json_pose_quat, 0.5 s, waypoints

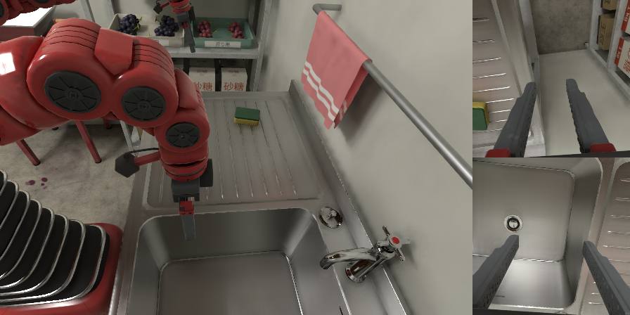R 658 -274 482, 0 0 -100, 0 100 0, 80. L 665 474 458, 22 7 -97, 0 100 7, 37. Camera 681 -527 915, 14 66 -74, 99 -12 8
{"right": {"position": [0.658, -0.274, 0.482], "rotation": [0.001, 0.000, -1.000, 0.001], "gripper": 0.080}, "left": {"position": [0.665, 0.474, 0.458], "rotation": [0.112, 0.003, 0.993, 0.036], "gripper": 0.037}}

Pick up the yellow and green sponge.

{"right": {"rotation": [0.001, 0.000, -1.000, 0.000]}, "left": {"position": [0.779, 0.361, 0.470], "rotation": [0.246, 0.001, 0.968, 0.050], "gripper": 0.019}}
